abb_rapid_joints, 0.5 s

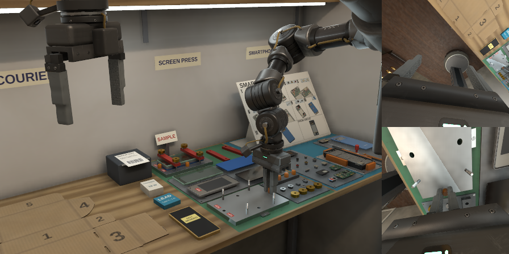R joints 81 30 -121 114 -60 -21 -70, 394 -225 878, -1 0 -100, 87 -50 0, 13. L joints 137 38 -133 99 -75 34 141, 516 366 1258, 0 0 -100, 0 -100 0, 110. Torso joints 863. Base. Camera 133 802 1391, 43 -85 -29, -90 -44 -3
T_ROB_R: MoveAbsJ [80.9,30.4,-121.3,114.4,-59.7,-21.0,-69.8], vmax, fine, tool0;
T_ROB_R: g_MoveTo 12.6;
T_ROB_L: MoveAbsJ [137.5,38.3,-133.1,98.8,-75.0,33.5,141.0], vmax, fine, tool0;
T_ROB_L: g_MoveTo 110.0;
Set_torso [862.9];
Set_base [0.0,0.0,0.0];

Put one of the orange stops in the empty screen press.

T_ROB_R: MoveAbsJ [80.3,30.3,-121.4,113.7,-59.3,-21.3,-70.4], vmax, fine, tool0;
T_ROB_R: g_MoveTo 27.6;
T_ROB_L: MoveAbsJ [137.4,38.2,-133.1,98.7,-75.0,33.6,141.0], vmax, fine, tool0;
